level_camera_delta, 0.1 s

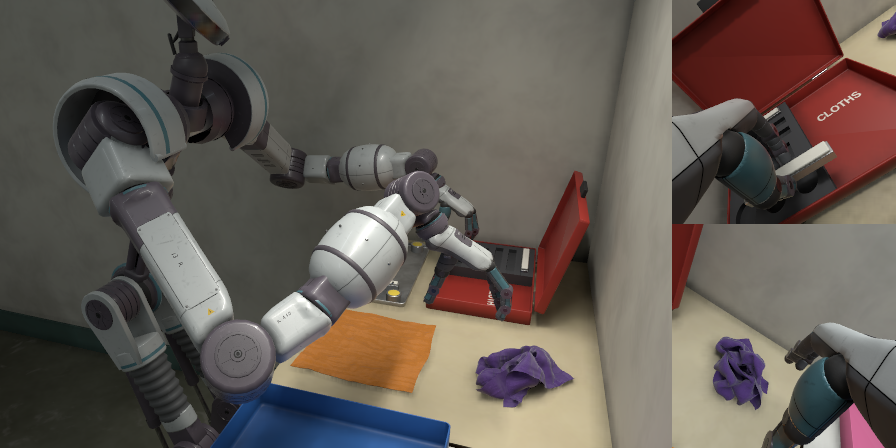R 259 590 1019, 0 100 0, 94 0 -33, 119, tips 21 -14 152, 30 130 154, 6 130 155. L 357 706 1581, 3 100 -2, -93 3 37, 15, tips 22 -41 153, 29 -76 154, 6 -76 154. Base. Camera 802, 0 38 92, 100 0 0

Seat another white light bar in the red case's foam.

R500500500500500500500 L544500500500499499485t502483495i500511496m500506498 B500500500
